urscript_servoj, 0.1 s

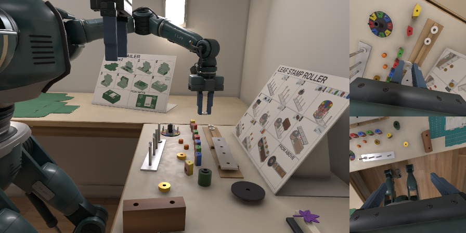R joints 125 46 -91 122 -57 97 -102, 317 -153 305, 0 0 -100, 0 -100 0, 110. L joints 106 25 -120 76 -70 71 -38, 554 161 106, 2 -1 -100, 99 14 1, 21. Torso joints 339. Base. Camera 410 -676 328, 5 96 -28, 100 -4 3
servoj([2.1752, 0.8072, -1.5885, 2.1306, -0.9905, 1.6983, -1.7835]) # right
rq_move(0) # right
servoj([1.8428, 0.4403, -2.1004, 1.3216, -1.2206, 1.2344, -0.6667]) # left
rq_move(206) # left
set_torso([0.339])
set_base([0.000, 0.000, 0.0000])

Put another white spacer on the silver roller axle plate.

servoj([1.9206, 0.4405, -2.1489, 1.5227, -1.2103, 1.1768, -0.3585]) # left
rq_move(211) # left
set_base([0.000, 0.000, 0.0001])
